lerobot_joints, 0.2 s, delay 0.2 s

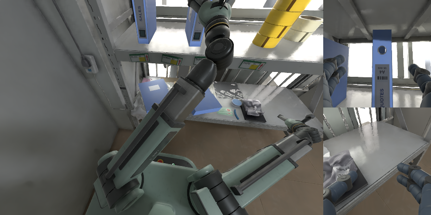R joints 57 89 110 34 -37 52, 513 -730 152, 71 -47 -52, -57 -82 -4, 70, tips 0 -44 146, 12 43 146, -12 43 146. L joints -43 129 82 -88 -45 146, 553 -63 709, 89 13 43, 16 -99 -4, 112, tips 0 65 146, 12 -64 147, -12 -64 147. Torso joints 190. Camera 34 11 741, 61 10 -79, 15 -99 0
{"right_j1.pos": 57.0, "right_j2.pos": 89.1, "right_j3.pos": 109.6, "right_j4.pos": 34.0, "right_j5.pos": -37.4, "right_j6.pos": 51.7, "right_grip.pos": 55, "right_thumb_x.pos": 0.0, "right_thumb_y.pos": -44.1, "right_thumb_z.pos": 145.6, "right_index_x.pos": 11.5, "right_index_y.pos": 43.0, "right_index_z.pos": 146.5, "right_middle_x.pos": -11.5, "right_middle_y.pos": 42.9, "right_middle_z.pos": 146.4, "left_j1.pos": -42.8, "left_j2.pos": 129.3, "left_j3.pos": 81.5, "left_j4.pos": -87.7, "left_j5.pos": -44.6, "left_j6.pos": 146.3, "left_grip.pos": 89, "left_thumb_x.pos": 0.0, "left_thumb_y.pos": 65.1, "left_thumb_z.pos": 145.7, "left_index_x.pos": 11.5, "left_index_y.pos": -63.8, "left_index_z.pos": 146.7, "left_middle_x.pos": -11.5, "left_middle_y.pos": -64.0, "left_middle_z.pos": 146.8, "t1.pos": 190.2}

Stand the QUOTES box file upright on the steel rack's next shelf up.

{"done": true}
